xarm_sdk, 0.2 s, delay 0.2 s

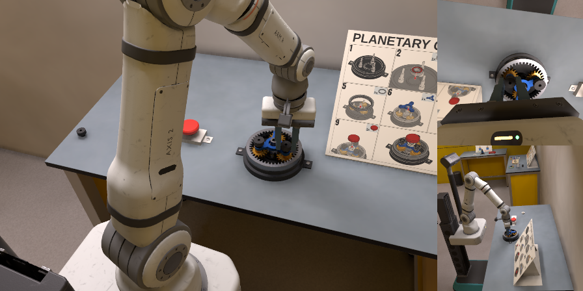R 445 -125 78, 0 0 -100, -26 97 0, 24. Camera -187 -273 710, 64 33 -70, 39 -92 -7
arm.set_servo_cartesian([445.2, -124.7, 77.8, -180.0, -0.2, -165.1])
arm.set_gripper_position(184)

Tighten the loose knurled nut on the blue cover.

arm.set_servo_cartesian([445.4, -124.8, 78.7, -180.0, -0.1, -183.9])
arm.set_gripper_position(299)
